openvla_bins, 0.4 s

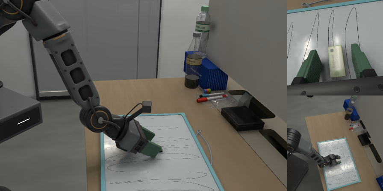R 22 139 894, 78 44 44, 24 44 -87, 57. Camera 532, 4 -91 -42

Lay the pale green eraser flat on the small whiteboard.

127 122 125 128 128 128 154
